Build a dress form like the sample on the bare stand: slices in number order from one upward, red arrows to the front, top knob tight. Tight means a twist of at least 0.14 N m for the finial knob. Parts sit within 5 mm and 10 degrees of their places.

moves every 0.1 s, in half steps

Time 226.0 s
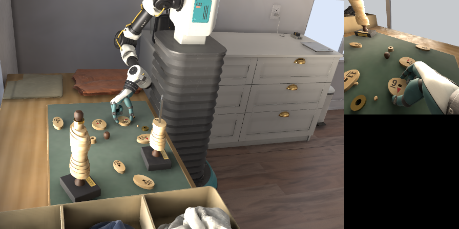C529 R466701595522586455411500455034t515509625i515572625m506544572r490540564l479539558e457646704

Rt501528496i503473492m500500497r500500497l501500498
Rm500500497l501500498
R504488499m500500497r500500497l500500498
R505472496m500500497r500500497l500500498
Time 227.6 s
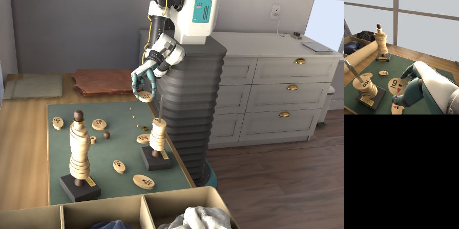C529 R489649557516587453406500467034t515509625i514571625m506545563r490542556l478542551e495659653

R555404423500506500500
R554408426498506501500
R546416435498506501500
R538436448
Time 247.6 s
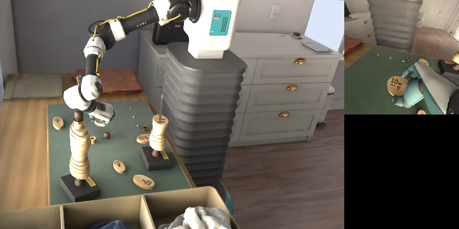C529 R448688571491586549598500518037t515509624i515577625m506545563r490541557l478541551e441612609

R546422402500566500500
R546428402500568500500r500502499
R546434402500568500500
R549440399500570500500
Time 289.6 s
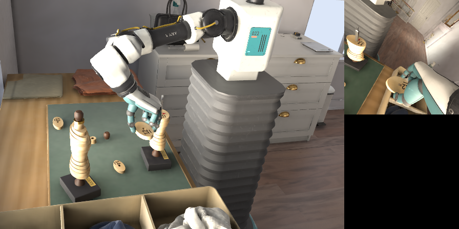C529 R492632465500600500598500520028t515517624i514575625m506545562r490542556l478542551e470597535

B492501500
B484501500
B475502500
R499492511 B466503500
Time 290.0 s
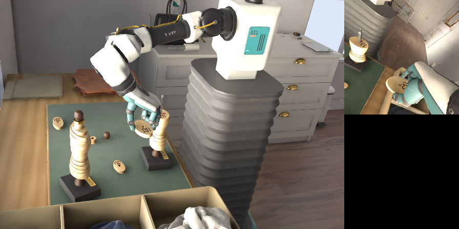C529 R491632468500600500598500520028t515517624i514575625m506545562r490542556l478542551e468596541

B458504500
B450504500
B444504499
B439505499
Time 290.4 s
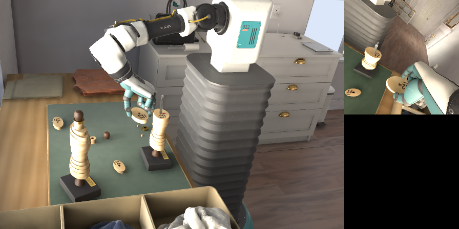C529 R486632490500600500598500520028t515517624i514575625m506545562r490542556l478542551e464596560

B435505500
B430505500
B428506500
B427506499
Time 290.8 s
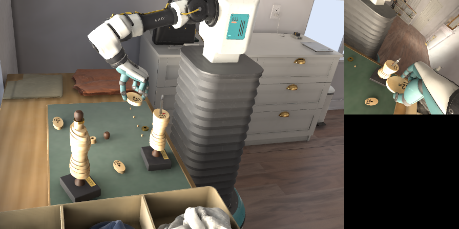C529 R480632518500600500598500520028t515517624i514575625m506545562r490542556l478542551e459597588

Rt500519496r500501500 B426506499
B426506499
B428506500
B431506500
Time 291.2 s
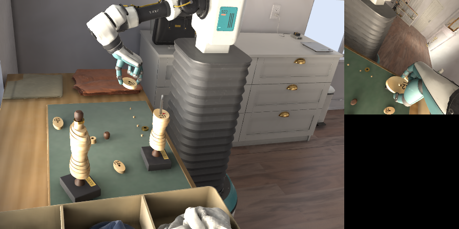C529 R474632548500600500598500520028t514517624i514575625m506545562r490543556l478542551e453597618

B435505500
B439505500
B445504500
B452504500
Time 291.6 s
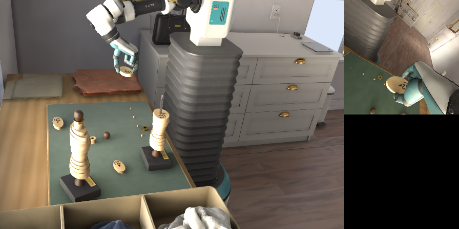C529 R469632574500600500598500520028t514517624i514575625m506545562r490543556l478542551e447597643

B460503499
B467503500
B476502500
B484501500
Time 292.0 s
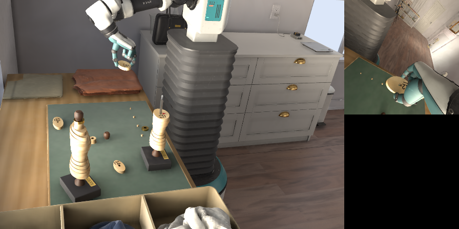C529 R466632588500600500598500520028t514517624i514575625m506545562r490543556l478542551e445597657

hold
hold
hold
hold
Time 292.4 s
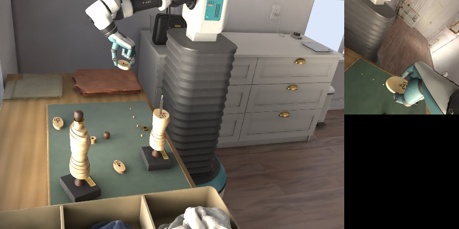C529 R465632589500600500598500520028t514517624i514575625m506545562r490543556l478542551e444597658

hold
hold
hold
hold
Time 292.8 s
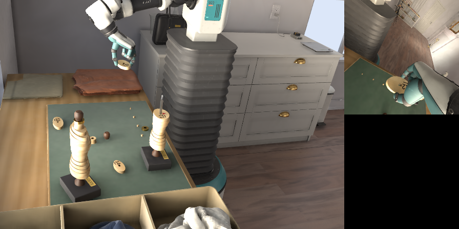C529 R465632589500600500598500520028t514517624i514575625m506545562r490543556l478542551e444597659

hold
E501500
E516495
E545485
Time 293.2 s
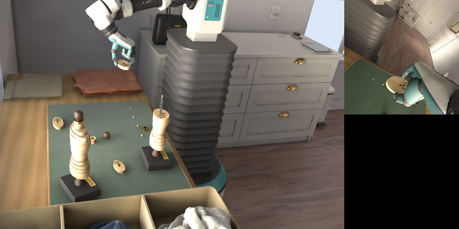C529 R465632589500600500598500520028t514517624i514575625m506545562r490543556l478542551e444597659

E580474
E608465
E619461
E611463
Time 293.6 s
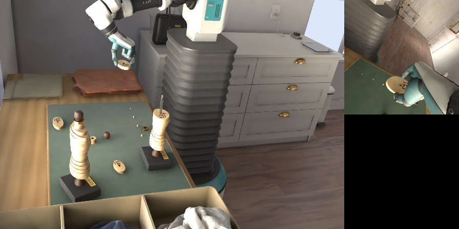C529 R465632589500600500598500520028t514517624i514575625m506545562r490543556l478542551e444597659

E583472
hold
hold
hold
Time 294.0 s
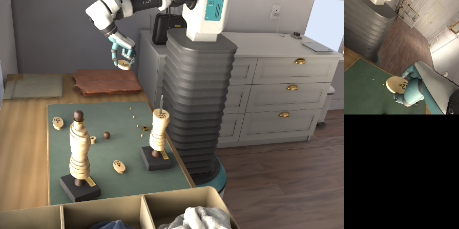C529 R465632589500600500598500520028t514517624i514575625m506545562r490543556l478542551e444597659

hold
hold
hold
hold
R502534504
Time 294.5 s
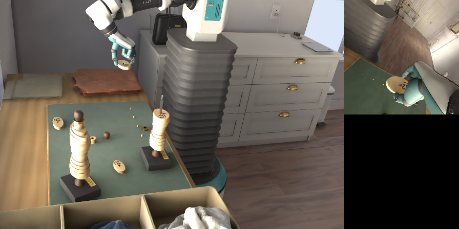C529 R465632589500600500598500520028t514517624i514575625m506545562r490543556l478542551e444597659

R504572503
R504608503
R504620503
R504630503
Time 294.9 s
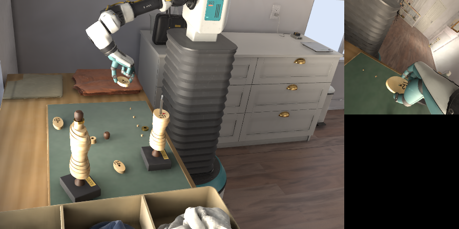C529 R465654589501600500598499520028t514517624i514575625m506545562r490543556l478542551e446605660

R504630505
R504630503
R504628503
R504626503
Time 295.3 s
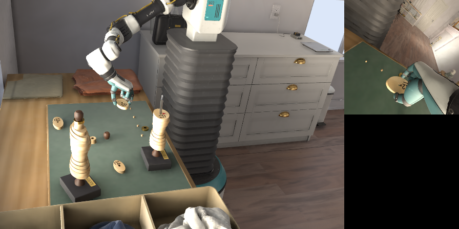C529 R466677589501600500598499519028t514517624i514575625m506545562r490543556l478542551e454621659

R504620503
R504600503
R504570503
R504536503499500503500
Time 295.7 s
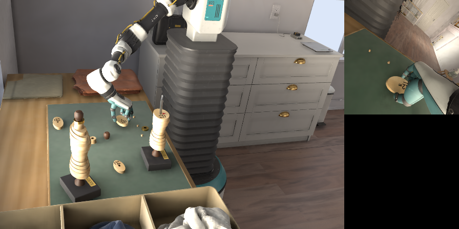C529 R466698590501600500598499520028t514517624i514575625m506545562r490543556l478542551e465631655

hold
R501496502
hold
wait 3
R501500502
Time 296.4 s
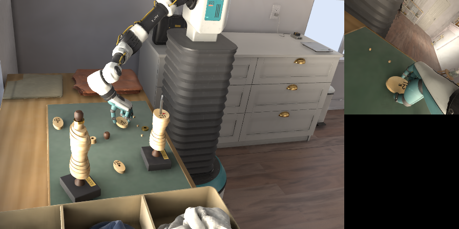C529 R466699590500600500598500520028t514517624i514575625m506545562r490543556l478542551e466632654

R501502502
R504504503
R504502503
R502502504
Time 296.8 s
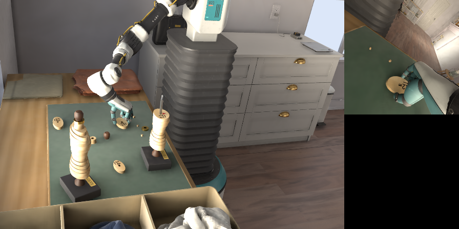C529 R466701590500600500598500520028t514517624i514575625m506545562r490543556l478542551e467632654

R501500502
hold
hold
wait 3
R500496504
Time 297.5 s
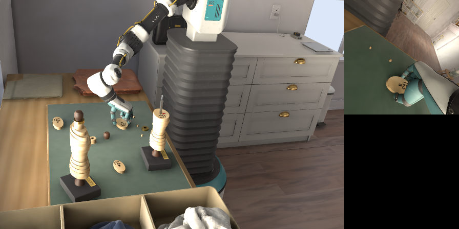C529 R466701590500600500598500520028t514517624i514575625m506545562r490543556l478542551e467632653

hold
hold
R502496504
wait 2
Rt500510499i501491499
Rt500501500i500499500
Rt500498500i500502500
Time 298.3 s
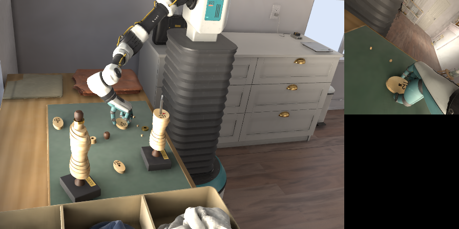C529 R466701590500600500598500519029t514516624i514575625m506545562r490543556l478542551e467632654

Rt500496500i500504500
Rt500490500i500510500m500499503r500499502l500499501
R503496501500502500500t501482499i501519499m500499506r500500504l501497503
R505488491500514500500t501487500i501518500r500499504l500499504
